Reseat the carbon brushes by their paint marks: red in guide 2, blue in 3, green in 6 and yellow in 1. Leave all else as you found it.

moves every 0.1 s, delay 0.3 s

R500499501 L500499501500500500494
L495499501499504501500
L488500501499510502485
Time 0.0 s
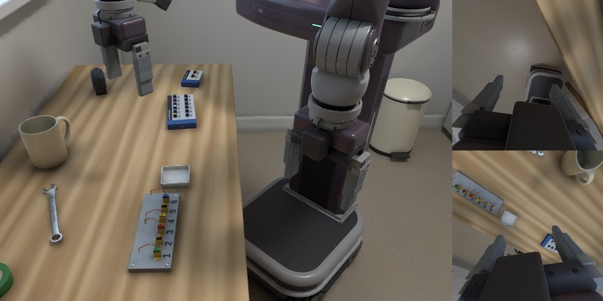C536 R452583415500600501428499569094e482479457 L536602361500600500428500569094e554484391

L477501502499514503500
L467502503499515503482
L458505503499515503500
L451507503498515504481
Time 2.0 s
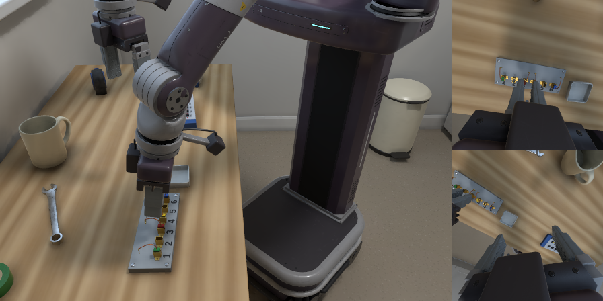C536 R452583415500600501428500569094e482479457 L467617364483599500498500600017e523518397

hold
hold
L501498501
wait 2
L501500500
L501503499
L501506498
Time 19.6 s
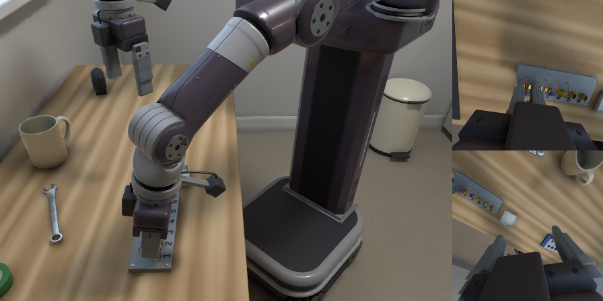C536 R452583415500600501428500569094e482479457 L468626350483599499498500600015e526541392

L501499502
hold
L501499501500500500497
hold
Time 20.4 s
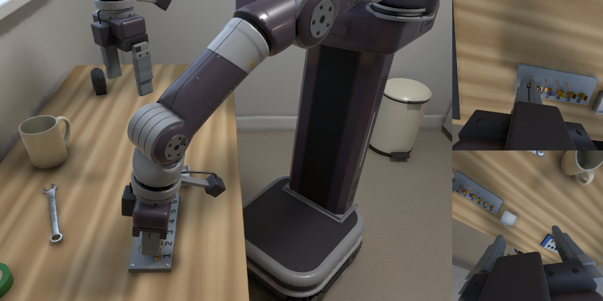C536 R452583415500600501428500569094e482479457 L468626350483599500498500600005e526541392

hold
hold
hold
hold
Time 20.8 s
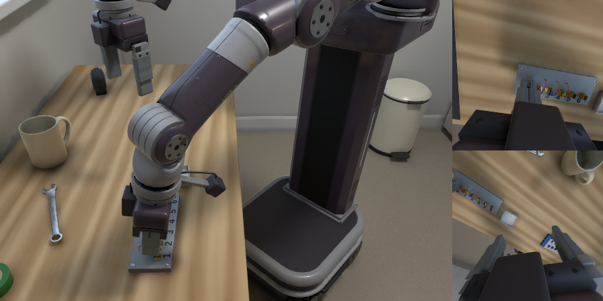C536 R452583415500600501428500569094e482479457 L468626350483599500498500600005e526541392

L501496501
L501494501
L502491501
L502490502
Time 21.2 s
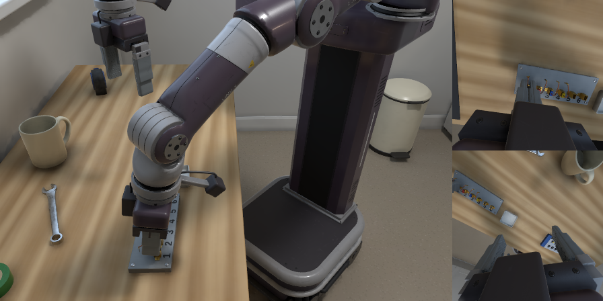C536 R452583415500600501428499569094e482479457 L468626350483599500498500600005e526541392

L501488502
L501487503
L501484510
L501483520
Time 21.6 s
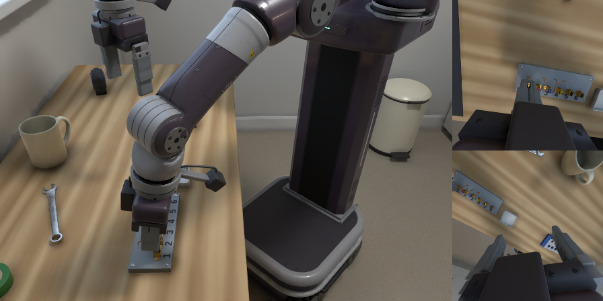C536 R452583415500600501428500569094e482479457 L468622350483599500498500600005e526537391

L501488536500500500500
L501495549
L500498555
L500499554
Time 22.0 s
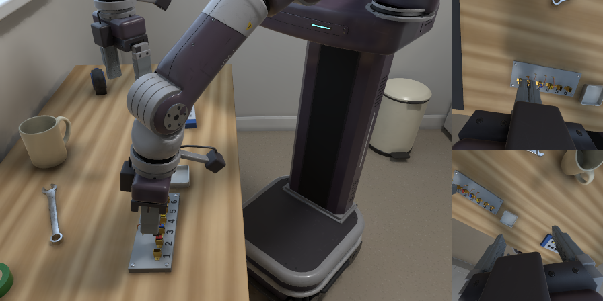C536 R452583415500600501428499569094e482479457 L467617356482598499498500600005e524526393

L500502542
L501505527
L500504513
L500501505
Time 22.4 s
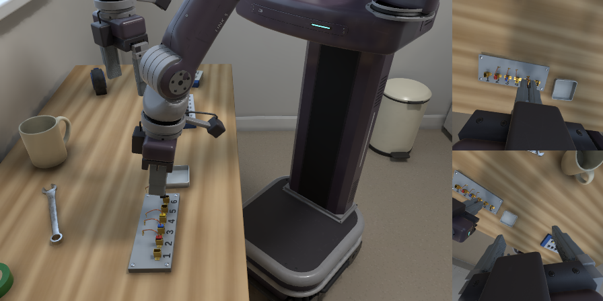C536 R452583415500600501428500569094e482479457 L467616378482598499498501600005e521513403

hold
hold
L501499500
hold
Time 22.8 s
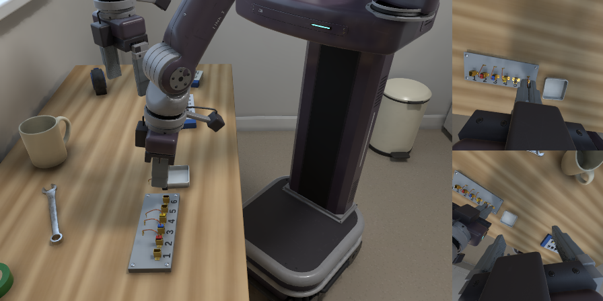C536 R452583415500600501428500569094e482479457 L467618383483599500498500600005e520512407

L501500500
L500500499
hold
L501499500
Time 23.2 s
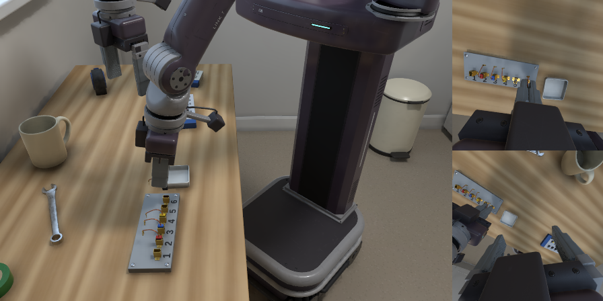C536 R452583415500600501428500569094e482479457 L467618383483598500498500600005e520512407

hold
L501499501
hold
hold
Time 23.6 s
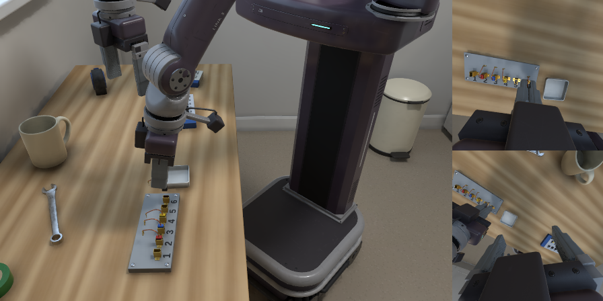C536 R452583415500600501428500569094e482479457 L467618382483598500498500600005e520512406

hold
hold
hold
L501503500
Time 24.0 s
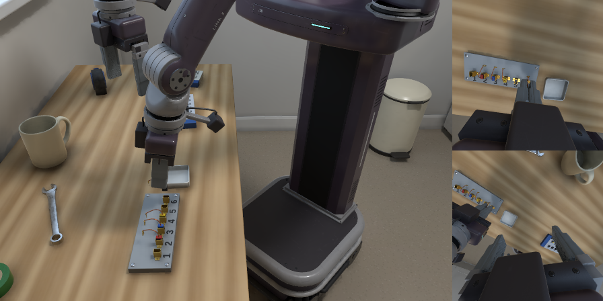C536 R452583415500600501428500569094e482479457 L467618383483598500498500600005e520512407

L501507500
L501508500
L500507500
L501505501
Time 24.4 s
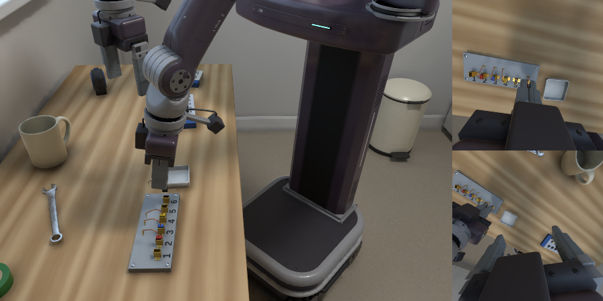C536 R452583415500600501428500569094e482479457 L467619383483599500498500600005e520513406

L501504501
L501503501
L501503501
L501504500
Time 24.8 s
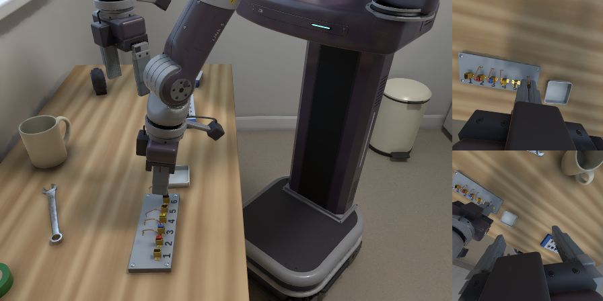C536 R452583415500600501428500569094e482479457 L467622383483599500498500600005e519516406

L501505500
L501504500
L501503501
hold
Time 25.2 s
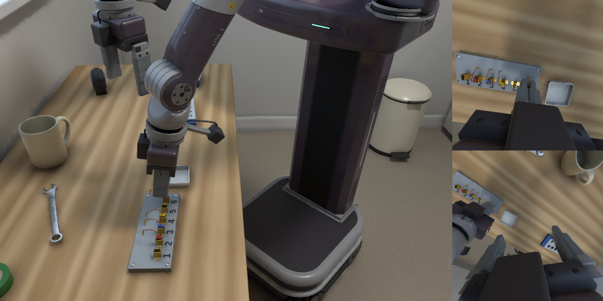C536 R452583415500600501428500569094e482479457 L467624383483599500498500600005e519517406

hold
hold
L501499500500500500510
hold
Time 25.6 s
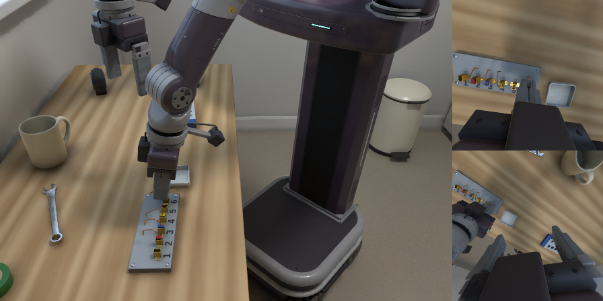C536 R452583415500600501428500569094e482479457 L467626383483598500498500600005e519519406

hold
hold
L500497501
L501493501
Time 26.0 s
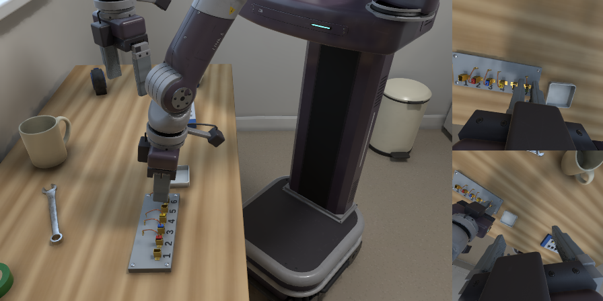C536 R452583415500600501428500569094e482479457 L467626383483599500498500600015e519519406

L501489500
L501486500
L500485497
L501488491
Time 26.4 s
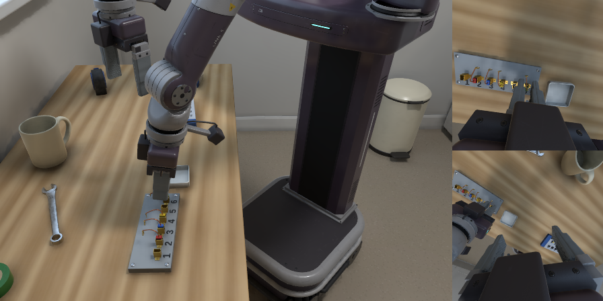C536 R452583415500600501428500569094e482479457 L467624383483598500498500600015e519517406

L501493484
L502497476
L502501475
L502505479
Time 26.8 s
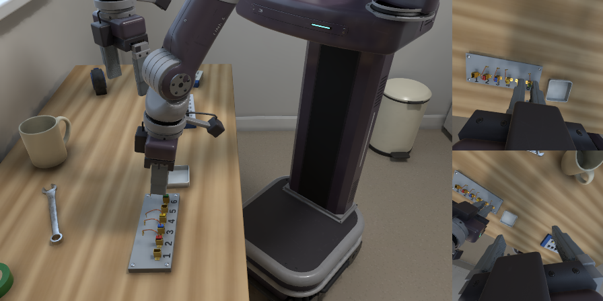C536 R452583415500600501428500569094e482479457 L467619380483598500498500600015e520514405

L501509488
L501512495
L501513500
L500509501
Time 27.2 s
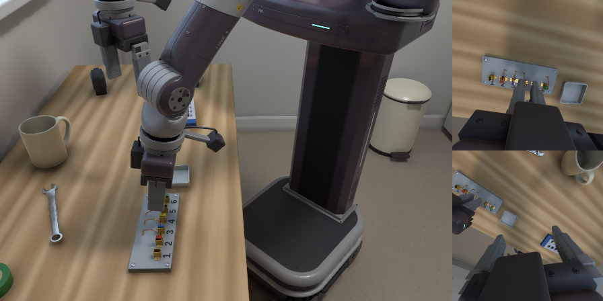C536 R452583415500600501428500569094e482479457 L467621370483599500498500600015e521518400

L500505501
hold
hold
hold
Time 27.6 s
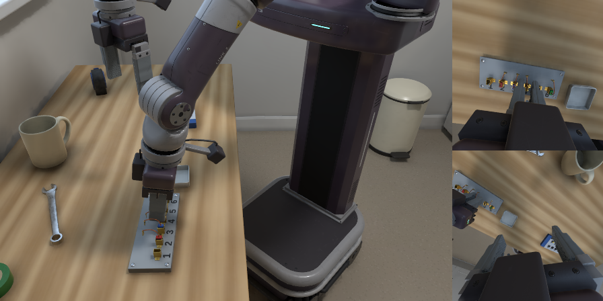C536 R452583415500600501428500569094e482479457 L467625370483599500498500600015e521523399

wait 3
L501499501
hold
hold
L501499501500500500495
hold
L501499501500500500497
hold
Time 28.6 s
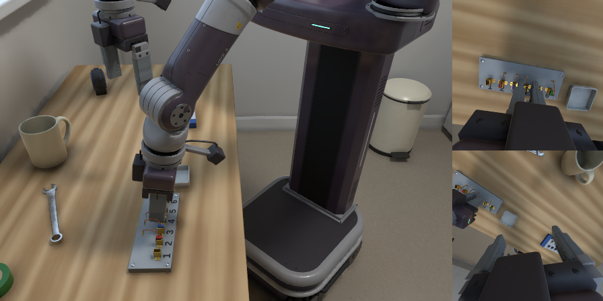C536 R452583415500600501428500569094e482479457 L467626370483599500498500600012e521524399

L501499501500500500497
hold
hold
L501499501500500500504
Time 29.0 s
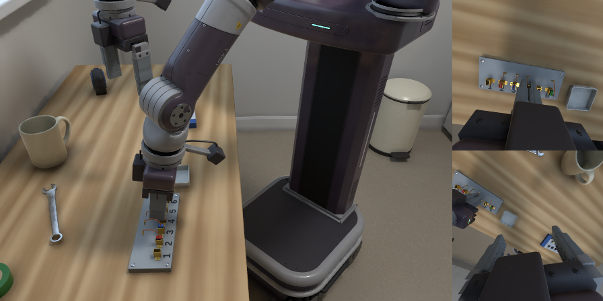C536 R452583415500600501428500569094e482479457 L467626370483599500498500600005e521524400

hold
hold
hold
hold
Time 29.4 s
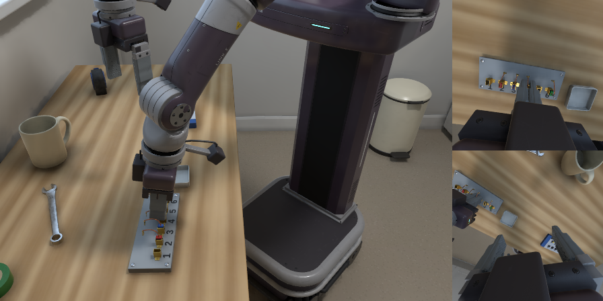C536 R452583415500600501428500569094e482479457 L467626370483599499498500600005e521524400

L501496501
L501494501
L501492501
L501491501
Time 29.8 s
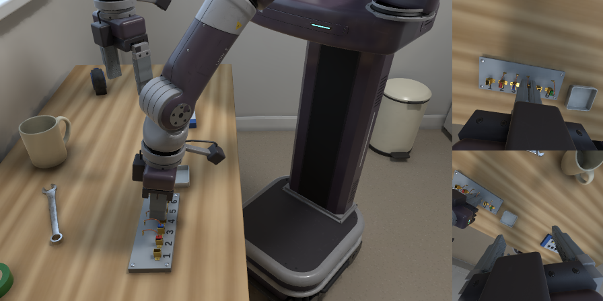C536 R452583415500600501428500569094e482479457 L467626370483599499498500600005e521524400

L501489500
L501487499
L501484492
L501484483
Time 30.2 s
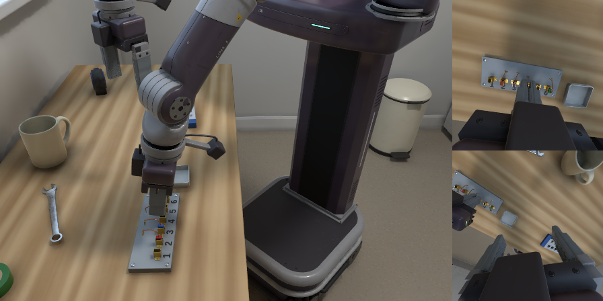C536 R452583415500600501428500569094e482479457 L467623370483599499498500600005e521521400

L501489470
L501496460
L501502463
L501505473
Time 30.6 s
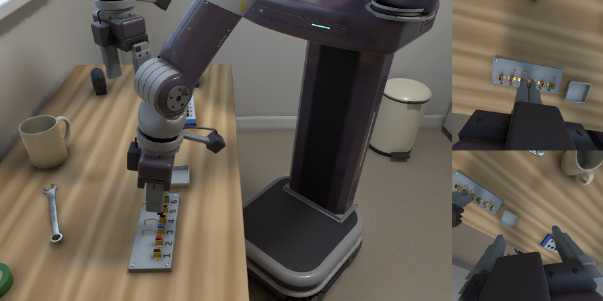C536 R452583415500600501428500569094e482479457 L467616364483599500498500600005e522518398

L501504486
hold
hold
hold
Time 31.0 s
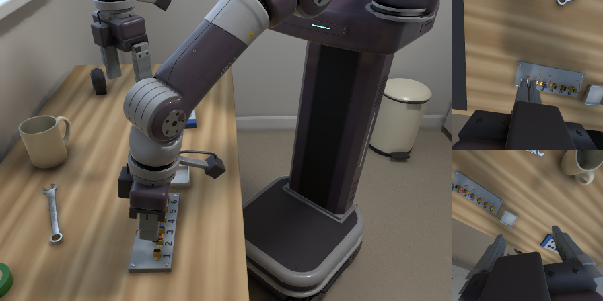C536 R452583415500600501428499569094e482479457 L468618350483599500498499600005e525530392

hold
hold
hold
hold
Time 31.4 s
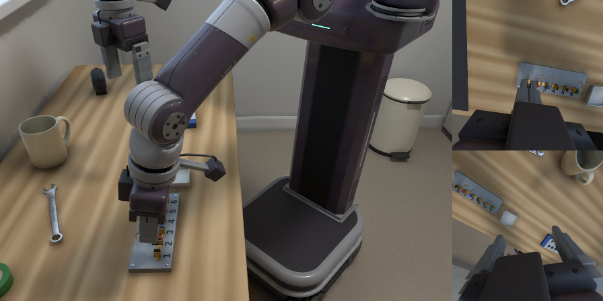C536 R452583415500600501428500569094e482479457 L468618350483599499498500600005e525532391

hold
L501500501
L501503502
L501507502
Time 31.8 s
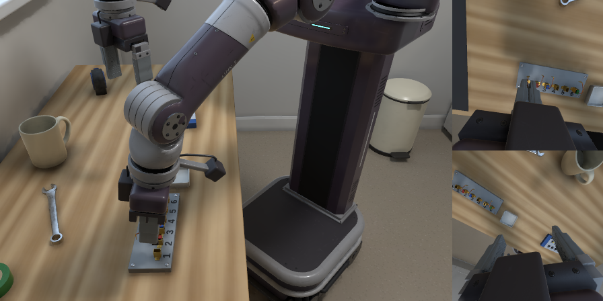C536 R452583415500600501428500569094e482479457 L468618350483599499498500600005e525532391

L501508502
L501507501
L501504501
L501503501
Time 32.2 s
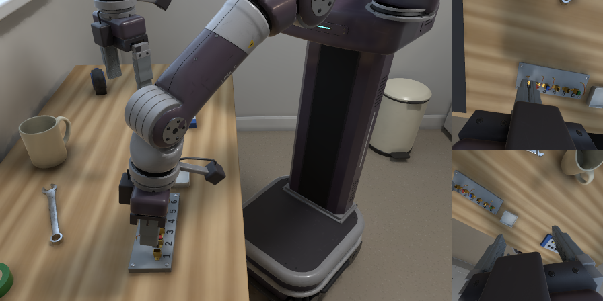C536 R452583415500600501428500569094e482479457 L468620350483599500498500600005e525534391

L501503501
L501504501
L501506501
L501505501
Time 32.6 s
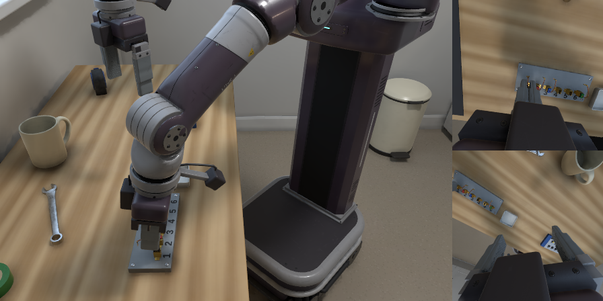C536 R452583415500600501428500569094e482479457 L468622350483599499498500600005e525537392

L502504501
L501502501
hold
hold
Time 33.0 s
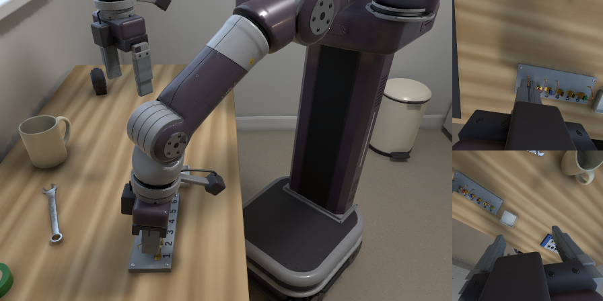C536 R452583415500600501428500569094e482479457 L468625350483599500498500600005e526540392

hold
hold
L501499501500500501510
hold
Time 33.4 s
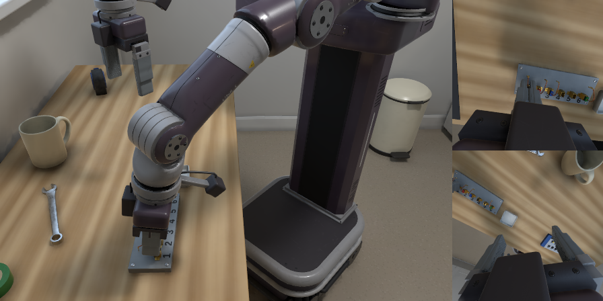C536 R452583415500600501428499569094e482479457 L468626350483599500498500600005e526542392

hold
hold
L502498501
L502494501
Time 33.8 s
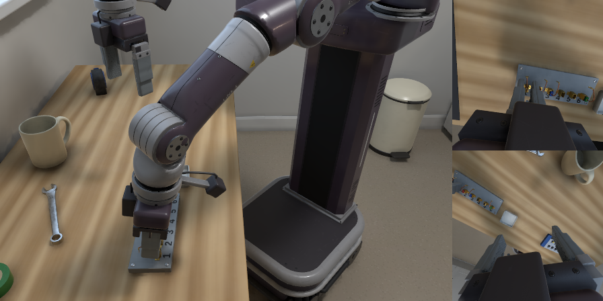C536 R452583415500600501428500569094e482479457 L468626350482598500498500600015e526541392

L501490501
L501485502
L502482502500500500525
L503474501
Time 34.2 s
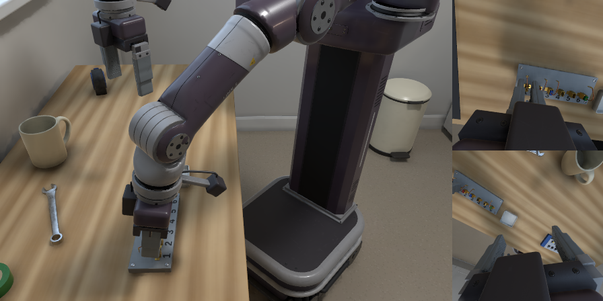C536 R452583415500600501428500569094e482479457 L468625350482598500498500600015e526540391

L505469501500500499540
L507467501500500499540
L510469502500500500524
L510475502
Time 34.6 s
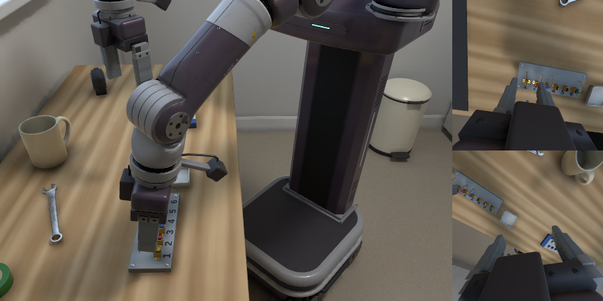C536 R452583415500600501428500569094e482479457 L468616350482598499498500600055e526530391

L508482501
L505491501
hold
L501499501
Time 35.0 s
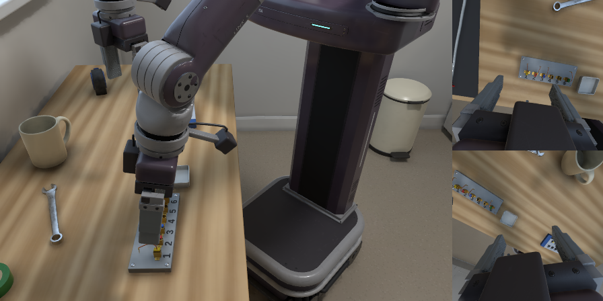C536 R452583415500600501428500569094e482479457 L471605350482598499498501600094e527516391

hold
hold
hold
hold
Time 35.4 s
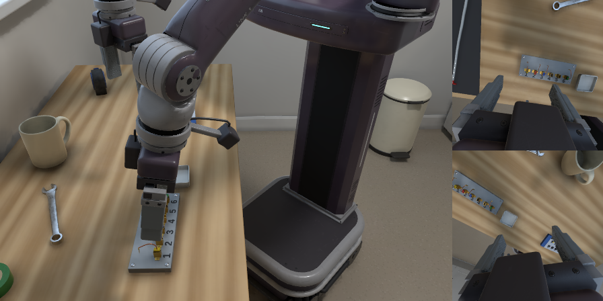C536 R452583415500600501428500569094e482479457 L472603350482598499498500600094e528514391

L501499501
hold
hold
hold
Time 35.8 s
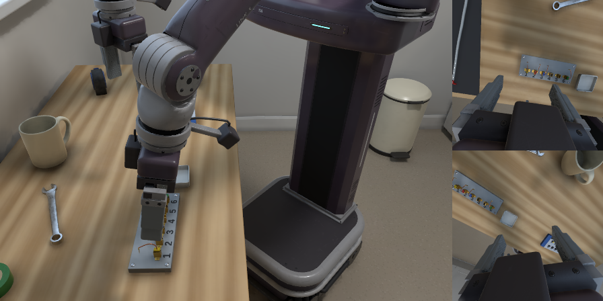C536 R452583415500600501428500569094e482479457 L472603350482598499498500600094e528514391

done
